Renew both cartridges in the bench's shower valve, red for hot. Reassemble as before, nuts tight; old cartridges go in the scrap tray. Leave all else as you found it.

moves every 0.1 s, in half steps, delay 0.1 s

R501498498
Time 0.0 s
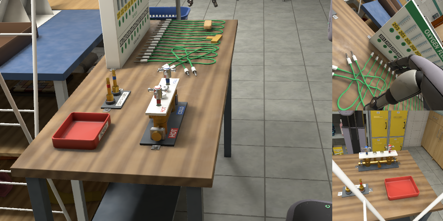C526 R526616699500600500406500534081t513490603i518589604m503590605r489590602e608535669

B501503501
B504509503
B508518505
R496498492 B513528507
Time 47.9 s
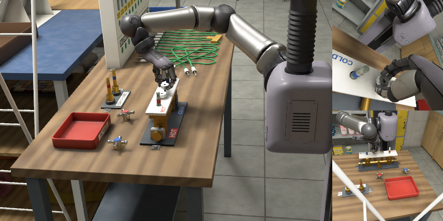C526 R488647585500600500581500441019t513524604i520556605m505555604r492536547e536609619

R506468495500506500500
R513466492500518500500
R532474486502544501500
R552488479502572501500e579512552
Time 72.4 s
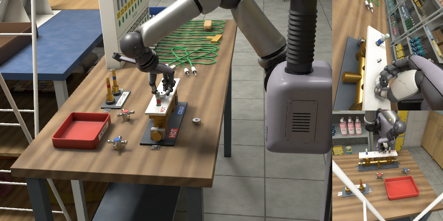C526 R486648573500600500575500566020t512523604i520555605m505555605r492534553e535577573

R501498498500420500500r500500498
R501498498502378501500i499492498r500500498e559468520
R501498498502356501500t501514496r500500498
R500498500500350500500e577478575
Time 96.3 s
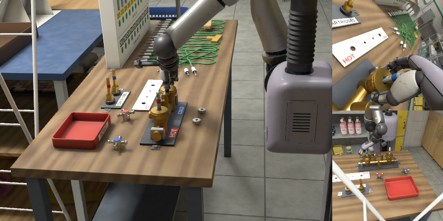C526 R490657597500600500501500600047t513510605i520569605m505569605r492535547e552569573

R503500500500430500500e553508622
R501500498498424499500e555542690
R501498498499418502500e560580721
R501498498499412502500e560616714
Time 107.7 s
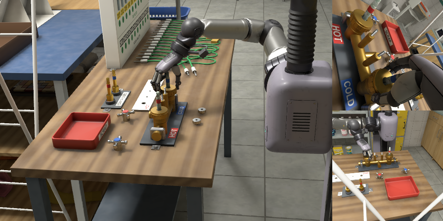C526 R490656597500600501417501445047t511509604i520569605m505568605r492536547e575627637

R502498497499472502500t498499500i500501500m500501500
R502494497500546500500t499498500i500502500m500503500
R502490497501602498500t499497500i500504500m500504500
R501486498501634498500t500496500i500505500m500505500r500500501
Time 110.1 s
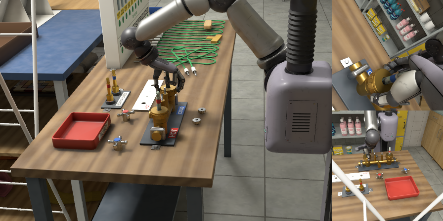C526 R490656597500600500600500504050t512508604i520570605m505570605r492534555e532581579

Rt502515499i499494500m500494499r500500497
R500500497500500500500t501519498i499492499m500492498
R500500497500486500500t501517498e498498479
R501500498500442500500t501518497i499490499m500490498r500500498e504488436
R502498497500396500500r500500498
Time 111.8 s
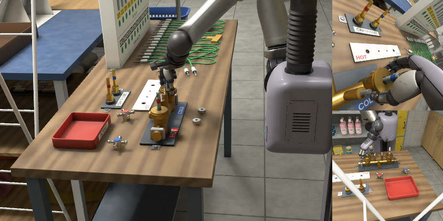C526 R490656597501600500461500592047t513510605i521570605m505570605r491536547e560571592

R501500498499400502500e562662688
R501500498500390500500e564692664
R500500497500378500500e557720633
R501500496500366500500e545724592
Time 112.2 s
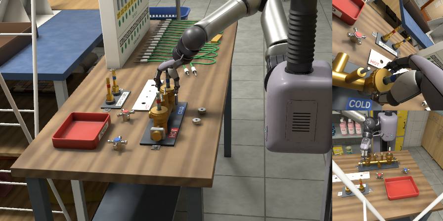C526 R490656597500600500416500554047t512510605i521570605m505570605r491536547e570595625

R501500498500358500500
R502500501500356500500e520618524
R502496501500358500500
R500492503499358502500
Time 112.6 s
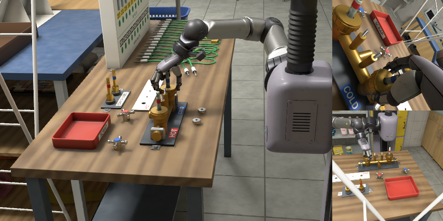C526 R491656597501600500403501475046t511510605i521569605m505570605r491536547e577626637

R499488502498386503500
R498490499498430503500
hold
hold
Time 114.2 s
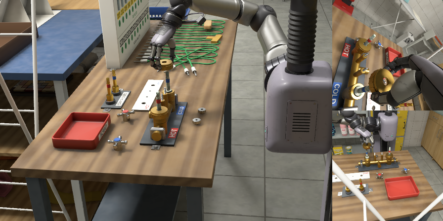C526 R487634594501600500421501438046t512510604i520569605m505570605r491536547e569613634

R425518426502624501500e454410454
R420538420500630503500e430392430
R420564420500632503500e401386401
R418586422500632503500
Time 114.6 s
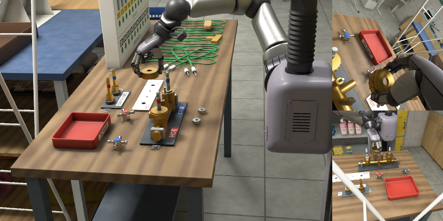C526 R476637583502600500400502498046t512510604i520569605m505570605r491536547e563601627

R422604424500628503500
R424616428502624504500e343466335
R439620441502602504500e358508358
R459618458500570503500e390534399
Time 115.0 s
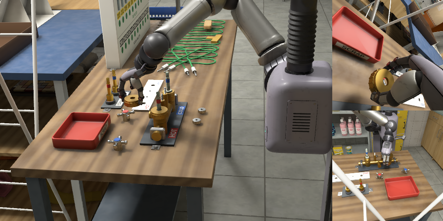C526 R461657570501600500430501572046t512510604i520569605m505570605r491536547e534587597

R480596476500538503500e429536441
R493570490
R500542497
R501522498t501516498
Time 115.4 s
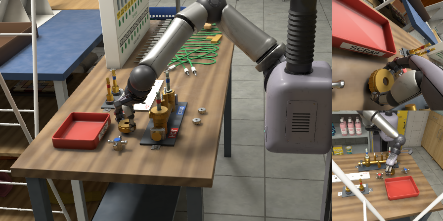C526 R458671567500600500443500582046t512510604i520569605m505570605r491536547e525591590

R503510500t501508500i499496500m500496500
Rt500499500i500501500m500501500
R501500498t500499500i500502500m500502500
Rt500498500i500503500m500503500
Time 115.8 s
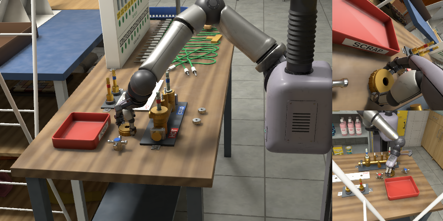C526 R458673567500600500443500582050t512508604i520570605m505571605r491536547e524592589

Rt500497500i500504500m500504500
Rt500492500i500507500m500507500r500499502
Rt500494500i500505500m500504500r500499504
Rr501498505
Rr501499505
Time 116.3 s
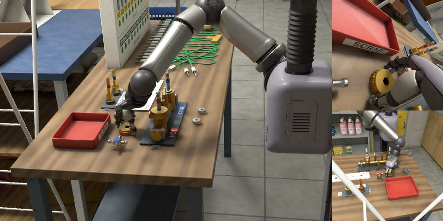C526 R458673567500600500443500582062t512502605i520576605m505577605r491535549e524592589

R501492498r500500504
R501482498r500500503
R501460498
R501436498
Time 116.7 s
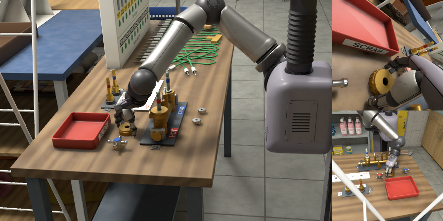C526 R458672567500600500443500582063t512501604i520577605m505577605r492534554e524592589

R501412498e530472509
R504398498e535470510
R516390494500504500500e539468508
R534388490500508500500e545462503
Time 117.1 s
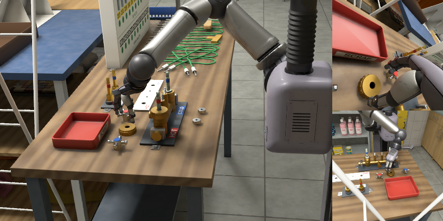C526 R458659567500600500443500582063t512501604i520577605m505577605r492534555e528588590

R559392483500516500500e553456499
R586400476500522500500e562452496
R599420473501526498500e562456493
R600444474501526498500e557464492
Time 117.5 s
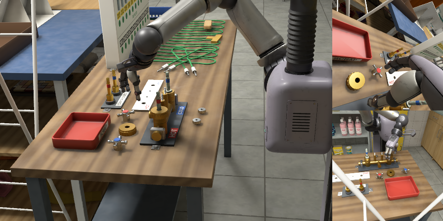C526 R467641565499600500449500586063t512501604i520577605m505577605r492534555e537580591

R582472478501522498500e542476493
R561494484501516498500
R537504490500510500500
hold
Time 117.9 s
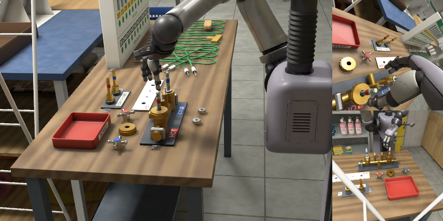C526 R482634561500600500462500592063t512501604i520577605m505577605r492534555e546575589

hold
hold
R498502499
R498510499
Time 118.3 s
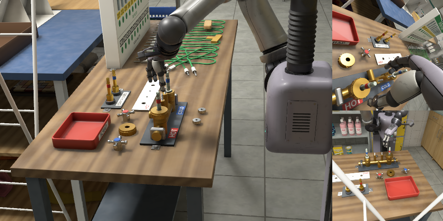C526 R484635560499600500463500593063t512501604i520577605m505577605r492534555e547575589

R500524497
R501548498
R501572498e474512498
R501588498e465518497
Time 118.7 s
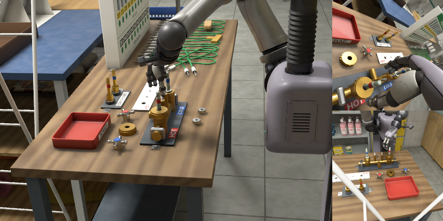C526 R484642560499600500463500593063t512501604i520577605m505577605r492534555e544576589

R501590498e462520495
R501574498
R501552498
R501528498
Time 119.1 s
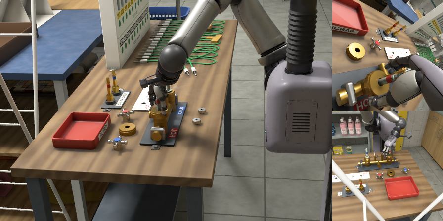C526 R484654560500600500463500593063t512501604i520577605m505577605r492534555e540578588

hold
hold
Rt500504500i499495500m500496500
R500498500t500512500i499488500m500488500
Rt500509500i500493500m500492500
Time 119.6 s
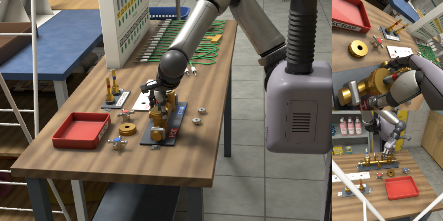C526 R484657560499600500463500593062t512502604i520576605m505576605r492534555e538579588

Rt500506500i500497500m500497499
Rt501513499i500494500m500496499r500500498
Rt502522497i499490499m500492498
Rt502522497i499489499m500491498r500500497
Rt502524496i499487499m500488498
Rr500500498
Ri499487498r500500498
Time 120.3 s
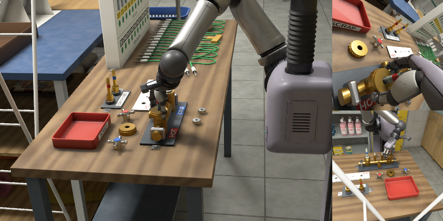C526 R484657560499600500463500593046t512509605i520568605m505568605r492534551e538579588

Rr500500498
hold
R500498497500494500500t503525495r500500498
R500498497500452500500
R498498499500404500500e539510575
R498498499500368500500r500501499
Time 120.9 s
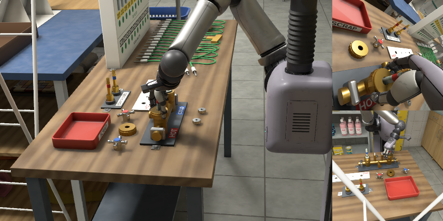C526 R484657560500600500457500590046t512510605i520568605m505568605r492534549e539579589

R500498497500354500500e562550633
R500498497500352500500
R500498497500352500500
R500498497500360500500r500501499
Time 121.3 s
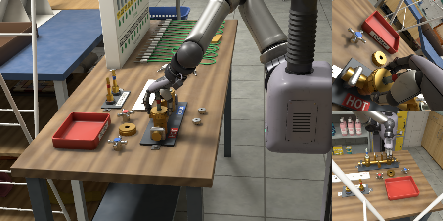C526 R484657560500600500405500532046t513509605i520568605m505568605r492535548e549585609

R501500496500370500500e526592583
R501498496499376502500
R500498497499380502500e488588548
R501498498499378502500
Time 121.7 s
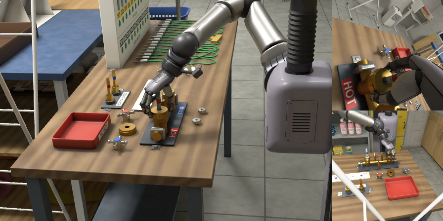C526 R484657560501600500415501447046t513509605i520568605m505568605r492536547e554604627

R501500498502372501500
R501500498502364501500
R502498497500356500500e415534471
R502498497497352500500
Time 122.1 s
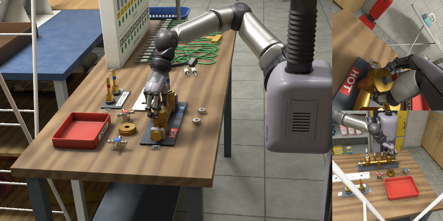C526 R483657561501600501464501407046t514510605i520569605m505568605r492536547e548611627

R502498497497350500500t500524496r500501500
R502498497497350500500
R502498497500350500500
R501498498500354500500t500519497i499489499m501491498e418504416
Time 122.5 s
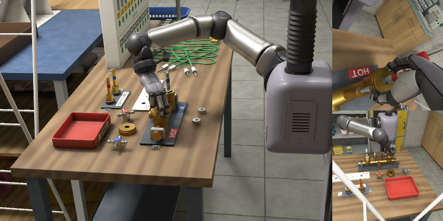C526 R483657560500600500548500412046t513510605i520569605m505568605r492536547e532614618

R501498498500394500500t500508500i499496500m500497500
R501498498500448500500t500499500i500501500m500501500
R503494500502526501500t500498500i500502500m500502500
R502490501502586501500t500497500i500503500m500503500
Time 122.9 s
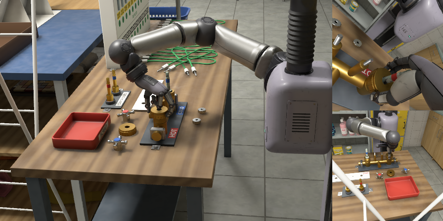C526 R483657560500600499592500461049t513508605i520570605m505569606r492537547e522614608

R502486501502628501500t500497500i500504500m500504500e571494573
R503486500500644500500t500495500i500505500m500505500r500498503e588496580
R501486498498648499500t500497500i500503500r500499504e597494577
R501488498498650499500t500499500i500501500m500501500r500499504e602488566
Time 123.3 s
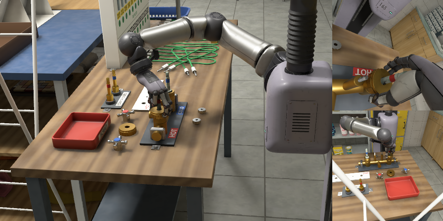C526 R483655561499600501553501415056t513505605i520574605m505574606r492536548e531613617

R501490496498648499500i500499500r500499505e600482553
R501494496499644502500
R502496497499636502500r500499503
R501496496499628502500
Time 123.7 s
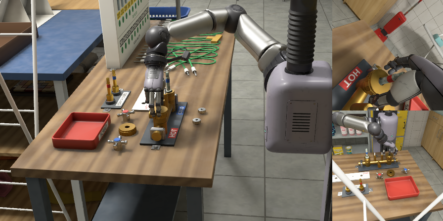C526 R483654561500600501469501405058t513504605i520575605m505575606r492534554e547610627

R501498496497622500500r500500501
R501498496497620500500
R500498497499620502500
R500500497499626502500e491404420
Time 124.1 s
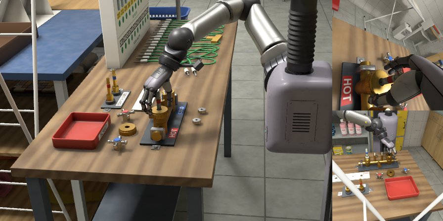C526 R484654560501600500413501450058t513504605i520575605m505575606r492534555e556599624

R498502499500634500500
R498506499499642502500
R498508499500646503500e442428365
R498510499500648503500e433450363
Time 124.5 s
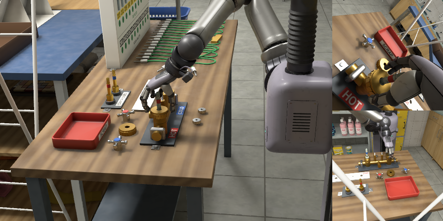C526 R484654560501600500403501524058t513504605i520574605m505575606r492534555e553583608

R500512497502648501500i500498500m500498500e428476371
R500510497502616501500t500508500i500495500m500495500
R501506496502568501500t500510500i500495500
Ri500495500m500495500
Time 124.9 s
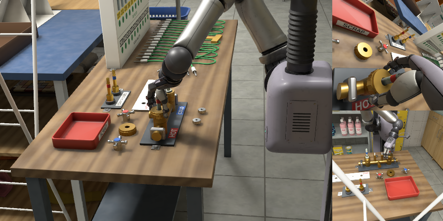C526 R483656560500600500453500588055t513505605i520573605m505573606r492534555e542576587

Rt500497500i500495500m501500500
Rt501504499i499496500m500496499
Rt501514498i499493499m500493498r500500498
Rt502524496i498490499m500489498
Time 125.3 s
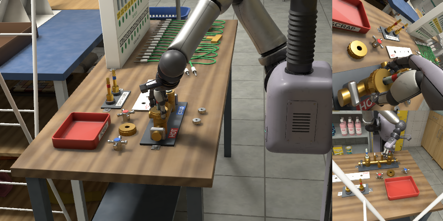C526 R483657560500600500464500593048t513509604i520569605m505570605r492534555e540576584

Rr500500497
R501498498500466500500i499488499m500488498
R500498500498418499500t501520497i499489499m500489498r500500498e535504567
R502498501498376499500r500500498
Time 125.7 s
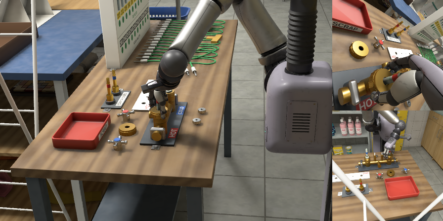C526 R483657560500600500448500585046t513510605i520568605m505569605r492534552e542576588

R501498498498356499500t501519497i499490499m500490498r500500498e560536632
R501498498500354500500t500519497m500491498r500500498
R501500498499354502500r500500498
R501500498499362502500i499491499r500500498e544590620
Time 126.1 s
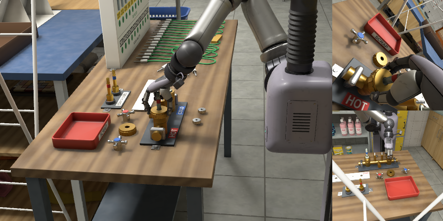C526 R484657560501600500404501528046t514510605i520568605m505569605r492534550e550581604

R501500498499372502500r500501498e527600603
R501498498500380500500e508602582
R501498498502384501500
R500498500502384501500
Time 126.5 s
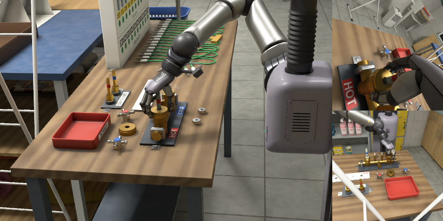C526 R484657560501600500411501455046t513510605i520568605m505569605r492535548e555597623

R500500500500380503500t500518497r500501499
R498500499499372502500
R498500499500362500500
R498498499500354500500e407532465
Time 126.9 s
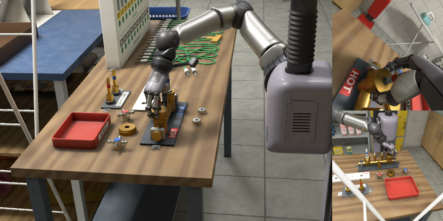C526 R484657560500600500471500404046t514510605i521569605m505569605r492536547e547610627

R500498497500350500500
R500498497498348499500
R500498497500348500500
R500498497500348500500t498518497e408510416
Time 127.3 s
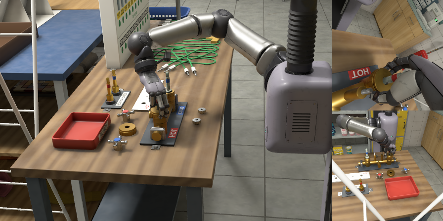C526 R484656561500600500546500411046t514510605i521569605m505569605r492536547e535613620

R500498497500368500500t499511499i499494500m500494499
R500498497503414500500t500502500i500499500m500499500
R500496497503476500500t500499500i500501500m500501500
R501492498504550501500t500498500i500502500m500502500
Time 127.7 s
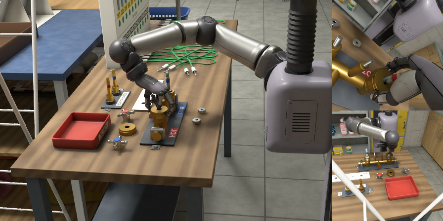C526 R483656560500600499591499460049t515509605i521570605m505570605r492536547e521614608

R501488498503604500500t499497500i500503500m500503500
R503486500503636500500t499495500i500504500m500504500r500499501
R503486500500646500500i499503500r500499504e593492579
R502486497500648500500t499498500
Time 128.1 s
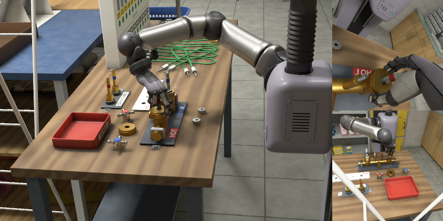C526 R483655561500600501555500416056t514505605i521574605m505574605r492535547e528612615

R502490497500648500500r500499505
R501492496500648500500t499500500r500499505
R501496496499644502500e589468527
R501496496499636502500r500500503
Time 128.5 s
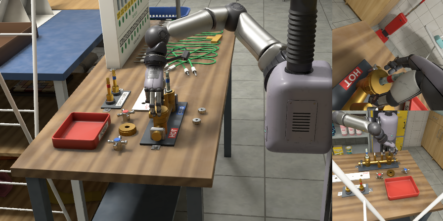C526 R484654561501600502471502404058t513505605i520575605m505575605r492534553e545609626

R501498496496628502500
R500496497497622500500
R500498497499620502500
R500498497500622500500e505398422
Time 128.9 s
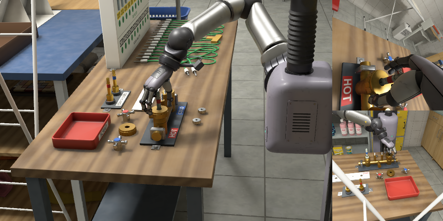C526 R484654560501600500409501458058t513504605i520575605m505575605r492534555e557595622

R498502499500630500500e477420419
R498504499499638502500e455430406
R498508499500644503500
R497508498500648503500e434442369
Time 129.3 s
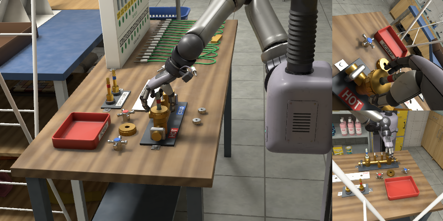C526 R484654561501600500403501524058t513504605i520575605m505575605r492534555e554585611

R498510496502650501500e429462365
R500510497502636501500t500505500i500494500m500494500e434484386
R502508497502592501500t500501500i500499500m500499500
Rt500507500i500497500m500497500r500500499
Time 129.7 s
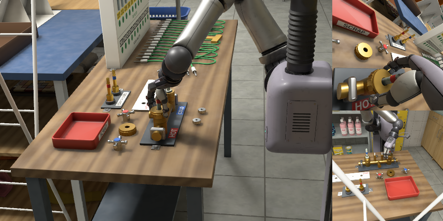C526 R483656560500600500453500588054t513506605i520572605m505572605r492534555e543577590

R501500498t500504500i500496500m500495500r500499500
Rm500495500
R500500500500500500500t500499500i500500499m500499500
Rt500507500i500498500m500498500r500500499
Rt501515499i500495500m500495499r500500498
